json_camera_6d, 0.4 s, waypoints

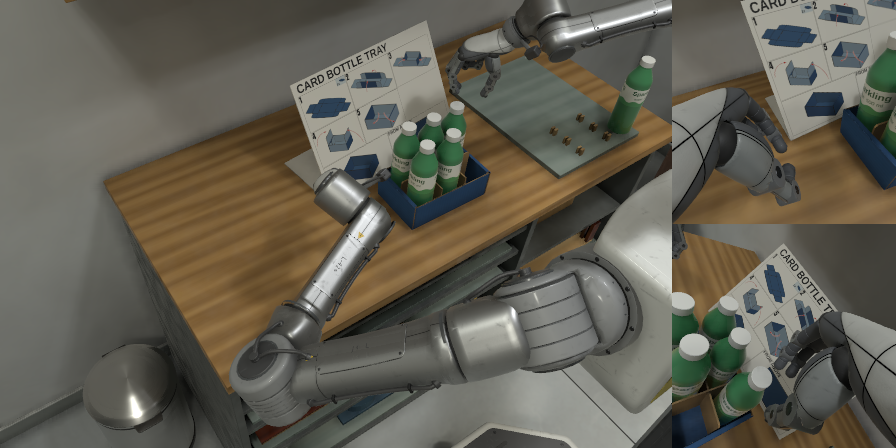R 295 -297 1402, -3 66 75, -95 -26 18, 43, tips 13 19 134, 26 79 136, 7 78 136, -11 45 65. L 33 -42 1329, 35 42 84, 53 64 -55, 6, tips 17 -35 122, 18 -66 123, 7 -47 80, -11 -43 71. Base. Camera 1115, 1 -66 -75
{"right": {"position": [0.295, -0.297, 1.402], "rotation": [-0.316, 0.709, -0.631, -0.948, -0.260, 0.183], "gripper": 0.043, "thumb": [0.013, 0.019, 0.134], "index": [0.026, 0.079, 0.136], "middle": [0.007, 0.078, 0.136], "ring": [-0.011, 0.045, 0.065]}, "left": {"position": [0.033, -0.042, 1.329], "rotation": [0.770, -0.638, 0.003, 0.534, 0.642, -0.550], "gripper": 0.006, "thumb": [0.017, -0.035, 0.122], "index": [0.018, -0.066, 0.123], "middle": [0.007, -0.047, 0.080], "ring": [-0.011, -0.043, 0.071]}, "base": [0.000, 0.000, 0.000]}

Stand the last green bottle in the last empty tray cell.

{"right": {"position": [0.433, -0.349, 1.416], "rotation": [-0.391, 0.687, -0.613, -0.920, -0.309, 0.241], "gripper": 0.047, "thumb": [0.013, 0.019, 0.134], "index": [0.026, 0.081, 0.136], "middle": [0.007, 0.082, 0.136], "ring": [-0.011, 0.043, 0.070]}, "left": {"position": [0.034, -0.042, 1.329], "rotation": [0.770, -0.638, 0.004, 0.534, 0.642, -0.550], "gripper": 0.006, "thumb": [0.017, -0.035, 0.122], "index": [0.018, -0.067, 0.123], "middle": [0.007, -0.047, 0.080], "ring": [-0.011, -0.043, 0.071]}, "base": [0.000, 0.000, 0.000]}
